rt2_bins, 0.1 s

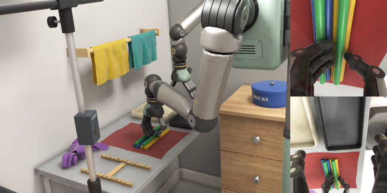R 463 -206 896, 1 0 -100, -100 0 -1, 126, tips 0 -75 145, 23 74 147, 0 74 147, -23 74 147. L 493 11 798, 7 0 -100, -100 -2 -7, 19, tips 0 19 145, 23 -17 146, 0 -17 147, -23 -17 147. Base. Camera -245 1092 1393, 55 -78 -31, -83 -55 -9

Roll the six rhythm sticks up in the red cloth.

0 128 128 128 128 128 128 0 128 128 128 128 128 128 128 128 128 128 128 128 127 129 133 128 128 128 217 128 128 128 128 128 128 128 128 128 128 128 128 128 128 128
